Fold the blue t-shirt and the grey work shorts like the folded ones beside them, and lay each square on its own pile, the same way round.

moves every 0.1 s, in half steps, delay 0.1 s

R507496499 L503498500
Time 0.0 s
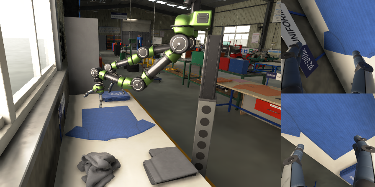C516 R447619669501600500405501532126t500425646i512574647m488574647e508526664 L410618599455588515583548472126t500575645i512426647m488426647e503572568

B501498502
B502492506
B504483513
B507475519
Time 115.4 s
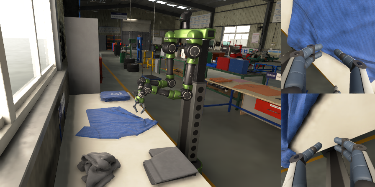C516 R503660710500600500504500600032t500475645i512523646m488524647e583613760 L501658651500600500404500529030t500524645i512477646m488477646e603613651

R491498502500502500500 L510500500500500503500t500505500i500495500m500495500
R479494507500506500500 L519498498498500504500
R469492510500510500500 L527500498498500507500
R465490511500510500500 L533500499496500508500
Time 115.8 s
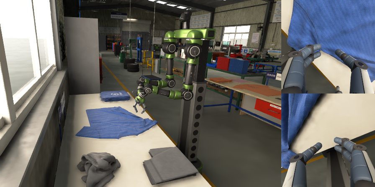C516 R501660710500600500506500600032t500475645i512523646m488524647e582613759 L502658651499600499404499529038t500528645i512473646m488473646e605613651

R460490512500512500500 L537500498496500511500
R455488514500512500500 L540500498496502511500
R450490515500514500500 L543498498496502514500
R447490515500516500500 L544500497496502514500
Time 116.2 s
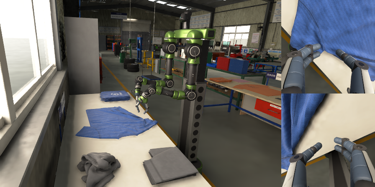C516 R493658712500600500513500599032t500475645i512523646m488524647e577613757 L509658651492600497405494530039t500529645i512472646m488472646e615613651

R445490515501516502500 L547500497496500514500
R442490514501518502500 L549500496496500514500
R439492514501518502500 L551500496496500514500
R436492514500518500500 L551500496494502515500
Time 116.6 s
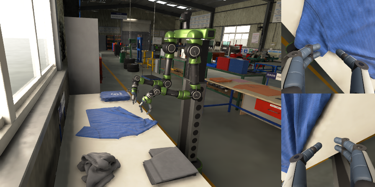C516 R484657714500600500522500597032t500475645i512523646m488524647e570613755 L516658650485599495406487530040t500529645i512472646m488472646e627611652

R436494514500518500500 L553500498494502515500
R433494513500518500500 L554500497494502515500
R432494512501520502500 L554500497494500515500
R431496510501520502500 L553500495496500517500
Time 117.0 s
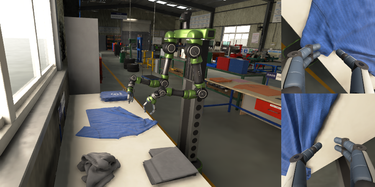C516 R473656716501600500532500595032t500475645i512523646m488524647e562612753 L524658649477597492407480532040t500529645i512472646m488472646e639608652

R431496510501520502500 L553500495494500518500
R431498510498520501500 L555502494494502518500
R432498509498520501500 L555502494493502516500
R433500506498518501500 L553504495494500515500
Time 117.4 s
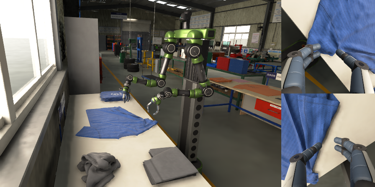C516 R462656718500600500542500591032t500475645i512523646m488524647e553611752 L532659648467594489410473533040t500529645i512472646m488472646e652603653

R433502506500518500500 L552506494494500515500
R433504506501518502500 L550510495496500517500
R434506505501518502500 L547514495496502517500
R439506504501518502500 L547516495494502515500
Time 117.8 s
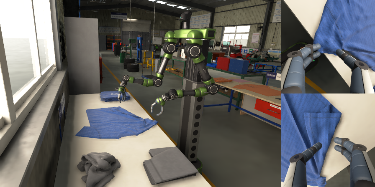C516 R451657719500600500551500586032t500475645i512523646m488524647e544608750 L539660647459590487413466534040t500529645i512472646m488472646e661597655

R440508503500518500500 L546518496496500514500
R443508503500516500500 L545520494496500514500
R444508502498516501500 L542522494496500514500
R449510501500514503500 L539522494495500512500
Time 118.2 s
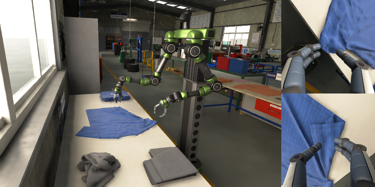C516 R441659719501600500559500581032t500475645i512523646m488524647e536605749 L546663647453587485416460536040t500529645i512472646m488472646e668592657

R453510500501514502500 L536522494496500511500
R456508500501512502500 L533520493496500511500
R460508499500512500500 L529518494495500509500
R466508500498510501500 L525514495496500508500
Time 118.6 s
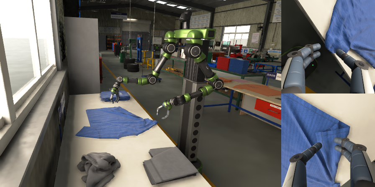C516 R434660719501600500565499576032t500475645i512523646m488524647e530602748 L551666646448584483418456537040t500529645i512472646m488472646e671589662

R476504499 L516508497498500507500
hold
L506500501
hold
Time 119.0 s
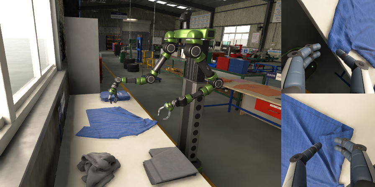C516 R431661719500600500567500574032t500475645i512523646m488524647e527600747 L553667645446582483419454537040t500529645i512472646m488472646e671588665

hold
hold
R502504499502500499500t500504500i500496500m500496500
R502508496502498499500t500504499i500497499m500497499
R502516493502496499500t500514495i500489497m500489497
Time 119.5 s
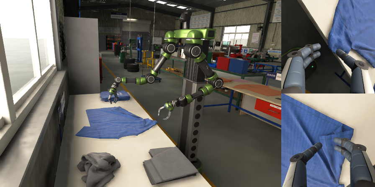C516 R431662719500600500567500574027t500478645i512521646m488522646e527600747 L553667645445582483419454537040t500529645i512472646m488472646e671588665

R502524490503494497500t500504499i500497499m500497499
R501530486503492497500t500511496i500491497m500490497
R502536483505490496500t500495503i500503502m500503502
R502540480505490496500t500494503
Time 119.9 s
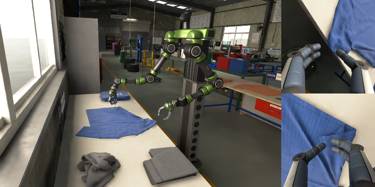C516 R431666717502600502564497577011t500487642i512514644m488514644e525598746 L553667645445582483419454537040t500529645i512472646m488472646e671588665

R502542480506488498500
R503542479506488498500
R502540480504488499500
R503538482503490497500
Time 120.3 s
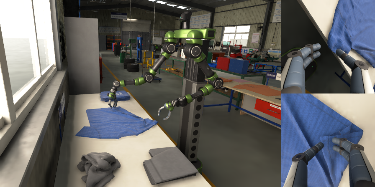C516 R431673713503600505559494581023t500480646i512519647m488519647e521596744 L553667645445582483419454537040t500529645i512472646m488472646e671588665

R503532485503492497500
R504526489503494497500
R502518490
R503512495502496499500
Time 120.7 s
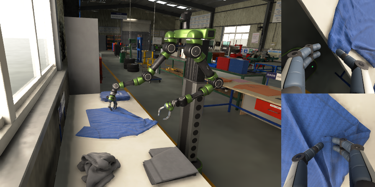C516 R431678711505600507555492583023t500480646i512519647m488519647e517593742 L553667645445582483419454537040t500529645i512472646m488472646e671588665

hold
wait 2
Ri500501500
hold
Rt500501500i500499500m500499500
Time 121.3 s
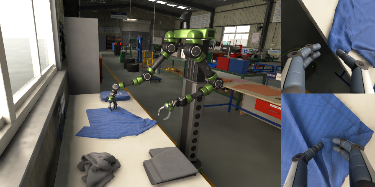C516 R431679711505600508554491584023t500480646i512520647m488519647e516592741 L553667645445582483419454537040t500529645i512472646m488472646e671588665

R503498503t500505498i500496499m500496499
R504498505t500510497i500492498m500492498
R505498506t500516493i500487495m500487495
R505498506t500521490i500483493m500483493
R506498508t500517491i500485494m500485494
